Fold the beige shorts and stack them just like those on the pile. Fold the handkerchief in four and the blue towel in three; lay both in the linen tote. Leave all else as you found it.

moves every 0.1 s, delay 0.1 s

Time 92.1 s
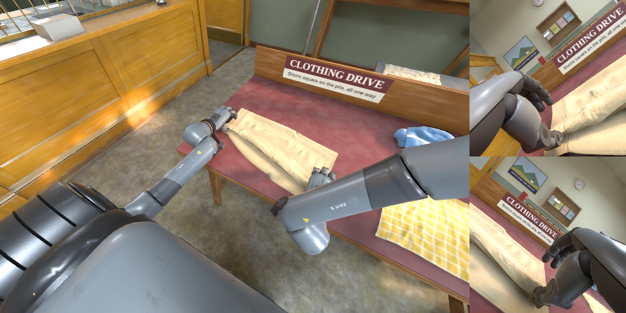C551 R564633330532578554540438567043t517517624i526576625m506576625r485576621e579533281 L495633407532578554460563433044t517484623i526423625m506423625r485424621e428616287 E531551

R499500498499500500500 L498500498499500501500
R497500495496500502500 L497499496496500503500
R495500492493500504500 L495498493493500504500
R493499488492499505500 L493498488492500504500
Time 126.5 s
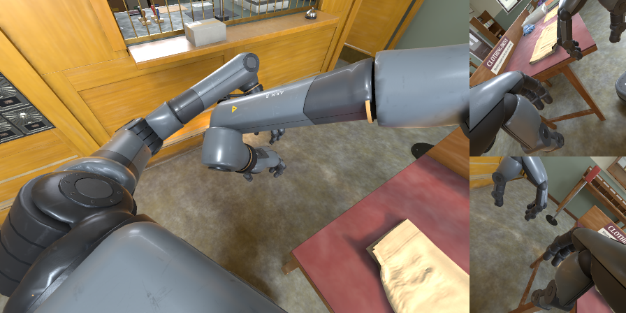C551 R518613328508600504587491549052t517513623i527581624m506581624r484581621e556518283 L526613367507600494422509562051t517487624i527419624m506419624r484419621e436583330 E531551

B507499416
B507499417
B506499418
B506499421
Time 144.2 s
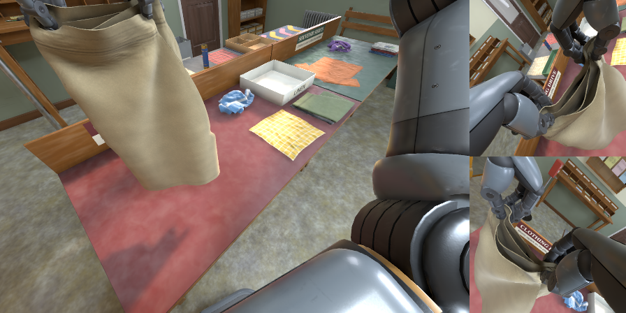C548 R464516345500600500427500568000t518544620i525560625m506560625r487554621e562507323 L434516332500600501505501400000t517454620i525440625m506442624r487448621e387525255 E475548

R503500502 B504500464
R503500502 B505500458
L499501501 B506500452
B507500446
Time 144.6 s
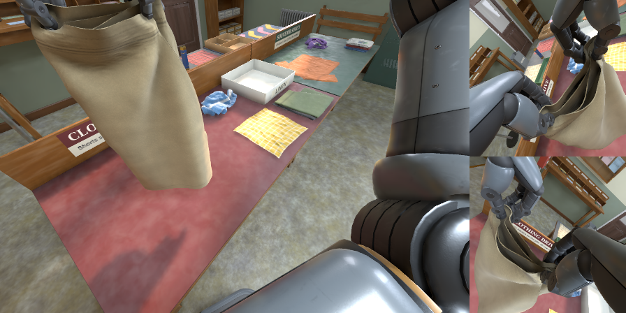C548 R464516345500600500427500568000t518544620i525560625m506560625r487554621e562507323 L434516332500600501505501400000t517454620i525440625m506442624r487448621e387525255 E475548

R502501503 B507500440
B507500435
B508499431
B509499427
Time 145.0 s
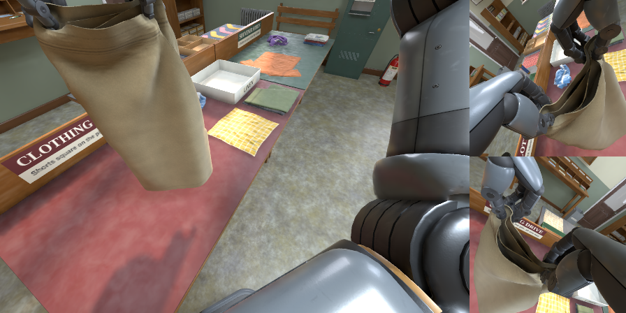C548 R464516345500600500427500568000t517544620i525560625m506560625r487554621e562507323 L435516332500600501505501400000t517454620i525440625m506442624r487448621e387525255 E475548

B509499423
B509499421
Lm500509496 B509499418
L499500499 B510499416
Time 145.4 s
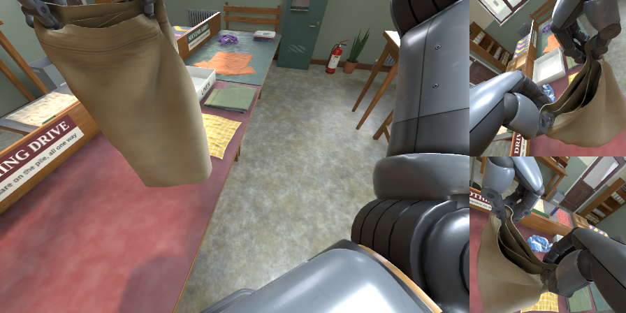C548 R464516345500600500427500568000t517544620i525560625m506560625r487554621e562507323 L435516332500600501505501400000t517454620i525440625m506442624r487448621e387525255 E475548

B510499415
R502500501 Li498521492m500509496r500501500 B510499416
B510499416
Rm500490496 Lt504478489 B510499417
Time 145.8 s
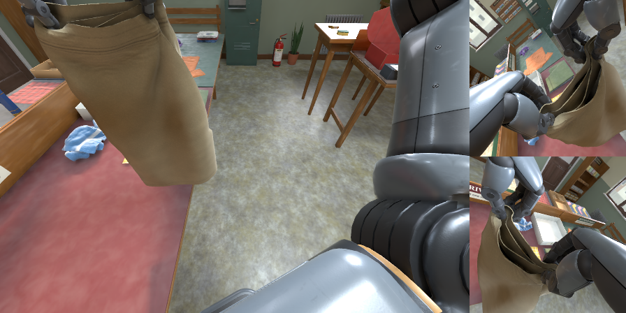C548 R464516345500600500427500568000t516544620i525560624m506560625r487554621e562507323 L435516332500600501505501400000t517455620i525440625m506443624r487448621e387525255 E475548

Li498521491m500509495 B509499418
Lt504477488 B509499421
B509499423
B509499427
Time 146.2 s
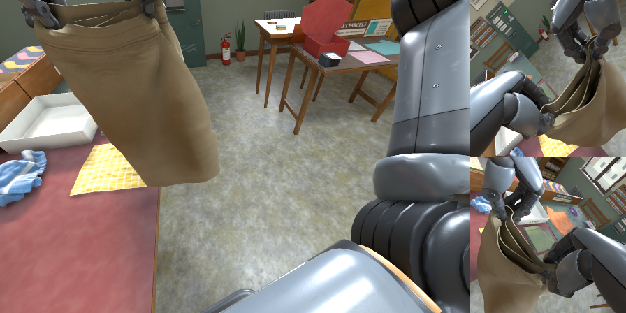C548 R464516345500600500427500568000t516544620i525560624m506560625r487554621e562507323 L435516332500600501505501400000t517455621i525441625m506443624r487448621e387525255 E475548

Lm500510496 B508499431
B507499436
B507499441
Lr500501500 B506499446
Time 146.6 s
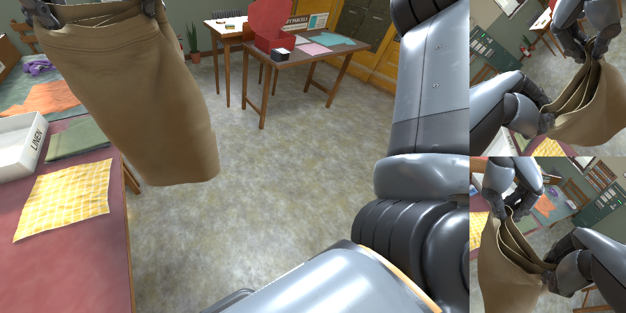C548 R464516345500600500427500568000t516544620i525560624m506560625r487554621e562507323 L435516332500600500505500400000t517455621i525441625m506443625r487448621e387525255 E475548

B505499452
B505499459
Rt505522489 B504499465
R499501501 B503499472
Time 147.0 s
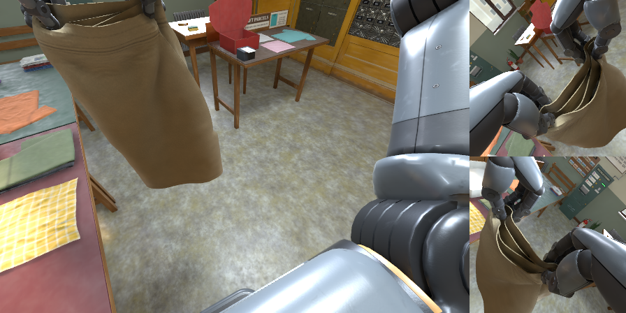C548 R464516345500600500427500568000t516544620i525560624m506560625r487554621e562507323 L435516332500600501505501400000t517455621i525441625m506444625r487449621e387525255 E475548

L496501498 B502499478
B502499485
R499500500 B501499492
B501499498
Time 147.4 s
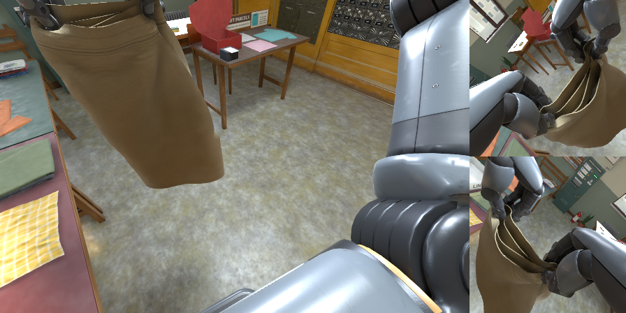C548 R464516345500600500427500568000t516544620i525560624m506560625r487554621e561507323 L435516332500600501505501400000t517455621i525441625m506444625r487449621e387525255 E475548

B504499501
B508499501
L497501501499500500500 B513499501
B517499502
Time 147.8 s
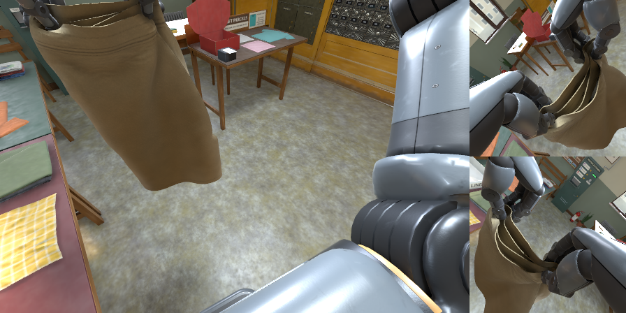C548 R464516345500600500427500568000t516544620i525560624m506560625r487554621e561507324 L434516332500600501505501400000t517455621i525441625m506444625r487449621e387525256 E475548

B522499504
B525500505
B529500506
B533500506
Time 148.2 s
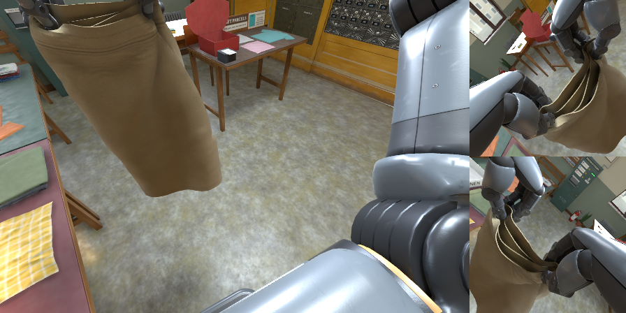C548 R464516345500600500427500568000t516544620i525560624m506560625r487554621e561507323 L434516332500600500505500400000t517455621i525441625m506444625r487449621e387525255 E475548

B537500506
B541500506
B544501506
B547501506
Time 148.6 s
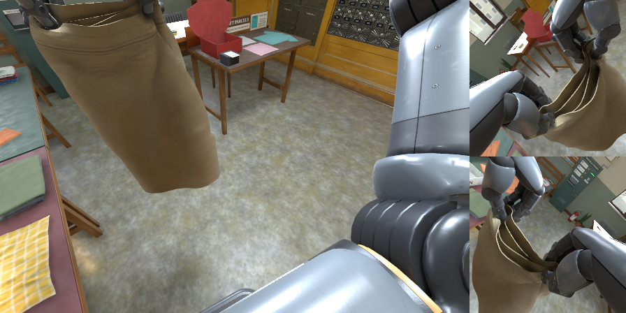C548 R464516345500600500427500568000t516544620i525560624m506560625r487554621e561507323 L434516332500600500505500400000t517455621i525441625m506444625r487449621e387525255 E475548

B550501505
B554501504
B556501504
B558501503
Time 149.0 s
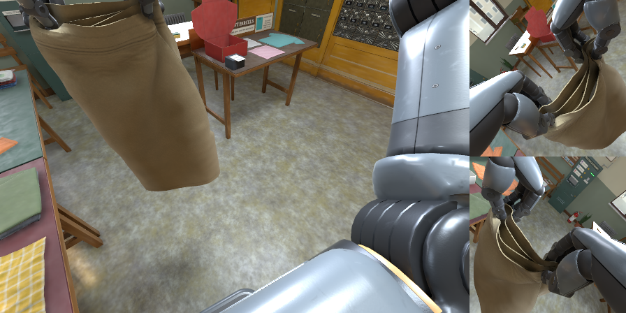C548 R464516345500600500427500568000t516544620i525560624m506560625r487554621e561507324 L434516332500600500505500400000t517455621i525441625m506444625r487449621e387525255 E475548

B561501502
B564501501
B565501500
R500501503 B566501499
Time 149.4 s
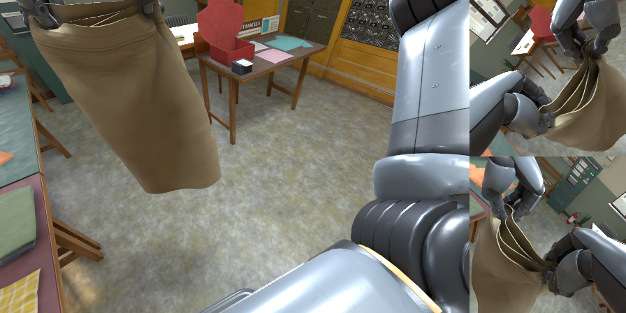C548 R464516345500600500427500568000t516544620i525560624m506560625r487554621e561507323 L434516332500600500505500400000t517455621i525441625m506444625r487449621e387525255 E475548

B568501499
B569501498
B570501498
B571501497
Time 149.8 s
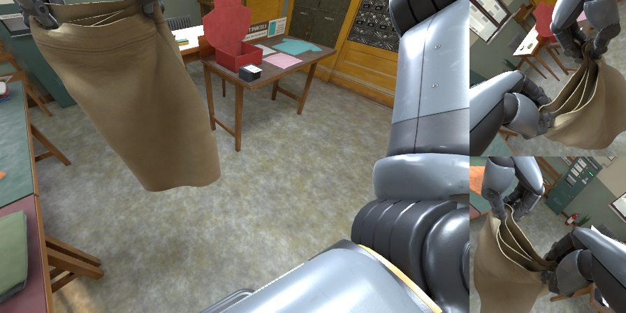C548 R464516345500600500427500568000t516544620i525560624m506560625r487554621e561507323 L434516332500600500505500400000t517455621i525441625m506444625r487449621e387525255 E475548

B571500497
B571500497
B571500499
B571500500
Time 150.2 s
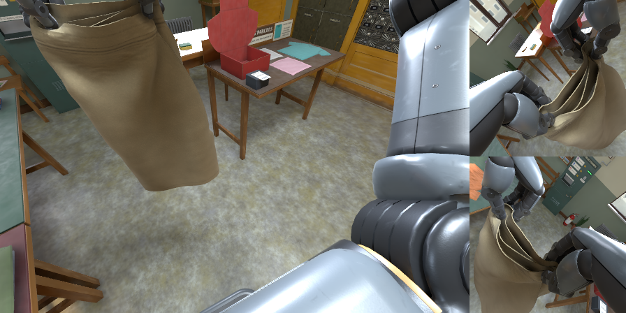C548 R464516345500600500427500568000t516544620i525560624m506560625r487554621e562507323 L434516332500600500505500400000t517455621i525441625m506444625r487449621e387525255 E475548

B570500500
B569500500
B568500500
B567500499
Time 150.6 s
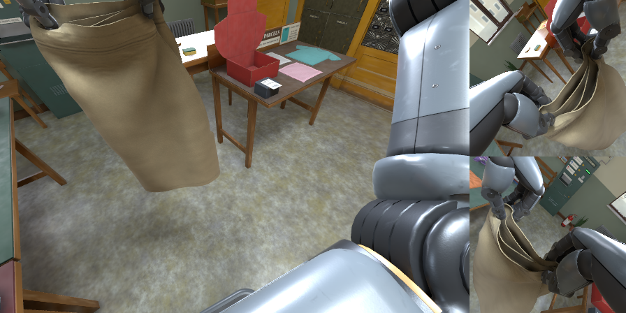C548 R464516345500600500427500568000t516544620i525560624m506560625r487554621e562507323 L434516332500600500505500400000t517455621i525441625m506444625r487449621e387525255 E475548

B565500499
B563500500
B561500500
B559500500
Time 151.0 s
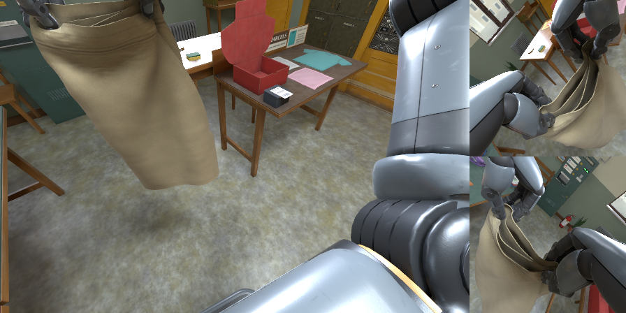C548 R464516345500600500427500568000t516544620i525560624m506560625r487554621e561507323 L434516332500600500505500400000t517455621i525441625m506444625r487449621e387525255 E475548

B556500500
B553500500
B550500500
B547500500
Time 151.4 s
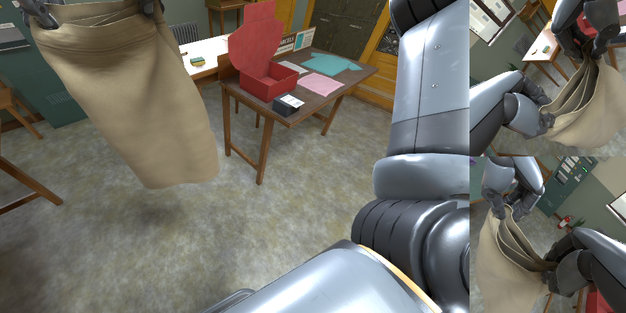C548 R464516345500600500427500568000t516544620i525560624m506560625r487554621e562507323 L434516332500600500505500400000t517455621i525441625m506444625r487449621e387525255 E475548

B544500500
B540500500
B537500500
B533500500
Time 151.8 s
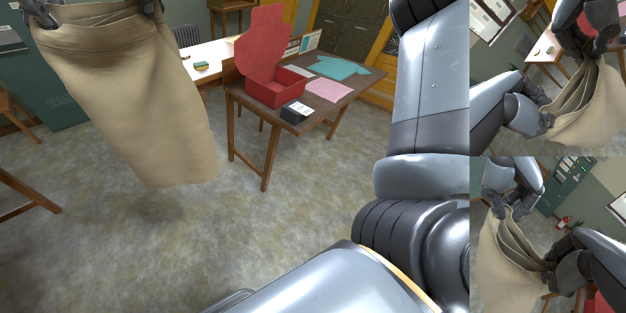C548 R464516345500600500427500568000t516544620i525560624m506560625r487554621e562507323 L434516332500600500505500400000t517455621i525441625m506444625r487449621e387525255 E475548

B529500499
B525500499
B521500500
B517500500
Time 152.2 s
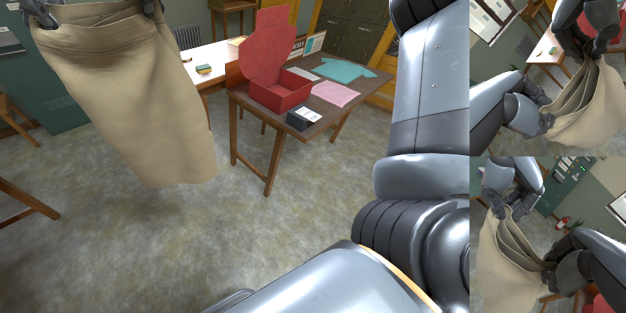C548 R464516345500600500427500568000t516544620i525560624m506560625r487554621e562507323 L434516332501600500505500400000t517455621i525441625m506444625r487449621e387525255 E475548

B513500500
B509500500
hold
B501500502
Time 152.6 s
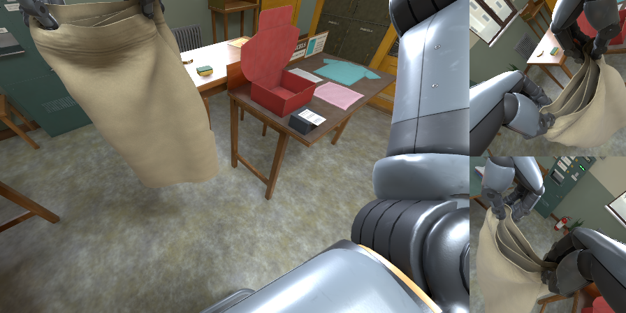C548 R464516345500600500427500568000t516544620i525560624m506560625r487554621e562507323 L434516332501600500505500400000t517455621i525441625m506444625r487449621e387525255 E475548

B501500506
B501500512
B502500519
B503500525
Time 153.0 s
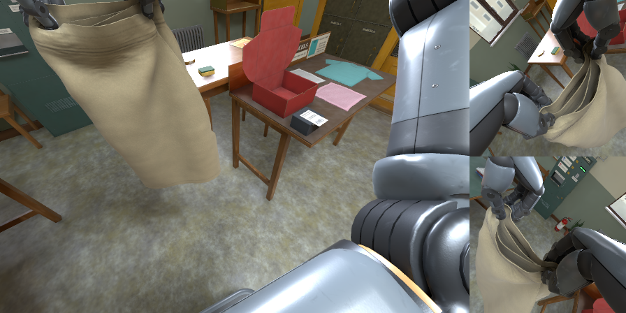C548 R464516345500600500427500568000t516544620i525560624m506560625r487554621e561507323 L434516332500600500505500400000t517455621i525441625m506444625r487449621e386525255 E475548

B503500530
R499501501 L496501499 B503500535
R500500500500500500500 B504500540
B505500545
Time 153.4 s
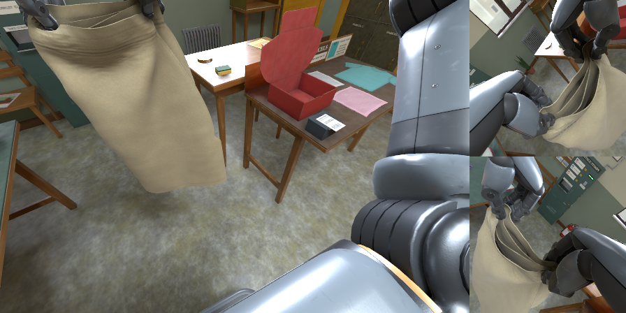C548 R464516345500600500427500568000t516544620i525560624m506560625r487554621e561507323 L434516332500600500505500400000t517455621i525441625m506444625r487449621e387525255 E475548

B506501549
R499501502 L496501500 B506501554
B506501558
B506501562
